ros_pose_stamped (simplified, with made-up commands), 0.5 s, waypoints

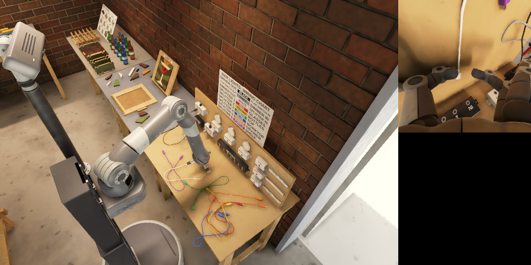R 630 152 866, 35 47 -81, 7 85 53, 27, tips 0 -25 157, 30 122 160, 0 25 160, -30 125 157. Base. Camera 19 -713 2280, 38 56 -74, 83 -56 0
pose: {position: {x: 0.6297, y: 0.1517, z: 0.8665}, orientation: {x: 0.083, y: 0.947, z: 0.263, w: 0.163}}
gripper: {position: 0.0268}
thumb: {thumb_x: 0.0000, thumb_y: -0.0255, thumb_z: 0.1570}
index: {index_x: 0.0303, index_y: 0.1219, index_z: 0.1595}
middle: {middle_x: 0.0000, middle_y: 0.0246, middle_z: 0.1603}
ring: {ring_x: -0.0303, ring_y: 0.1249, ring_z: 0.1568}
base: {forward: 0.0000, left: 0.0000, turn_left: 0.000}

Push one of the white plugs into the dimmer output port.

pose: {position: {x: 0.6314, y: 0.1516, z: 0.8863}, orientation: {x: 0.079, y: 0.962, z: 0.184, w: 0.183}}
gripper: {position: 0.0290}
thumb: {thumb_x: 0.0000, thumb_y: -0.0275, thumb_z: 0.1585}
index: {index_x: 0.0303, index_y: 0.1259, index_z: 0.1556}
middle: {middle_x: 0.0000, middle_y: 0.0245, middle_z: 0.1604}
ring: {ring_x: -0.0303, ring_y: 0.1240, ring_z: 0.1573}
base: {forward: 0.0001, left: 0.0000, turn_left: 0.000}
